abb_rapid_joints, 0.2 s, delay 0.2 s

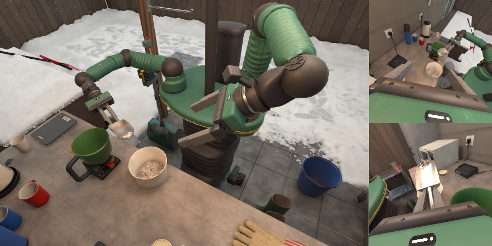R joints 94 94 98 110 147 -68 -64, 438 -238 1142, 23 88 -42, 96 -28 -7, 18. L joints 31 6 3 86 51 96 84, 463 179 1383, 24 -74 -62, -94 -33 3, 110. Torso joints 722. Base. Camera 753 383 1750, -55 -43 -71, -56 83 -6
T_ROB_R: MoveAbsJ [94.3,93.7,98.2,109.6,147.4,-68.0,-63.6], vmax, fine, tool0;
T_ROB_R: g_MoveTo 17.5;
T_ROB_L: MoveAbsJ [30.6,6.4,3.0,86.4,50.6,95.7,83.9], vmax, fine, tool0;
T_ROB_L: g_MoveTo 110.0;
Set_torso [721.8];
Set_base [0.0,0.0,0.0];

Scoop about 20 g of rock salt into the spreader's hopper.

T_ROB_R: MoveAbsJ [101.7,98.5,97.5,103.1,146.3,-68.8,-66.7], vmax, fine, tool0;
T_ROB_R: g_MoveTo 0.0;
T_ROB_L: MoveAbsJ [30.6,6.4,3.0,86.5,50.6,95.6,83.8], vmax, fine, tool0;
Set_base [0.1,0.0,0.0];
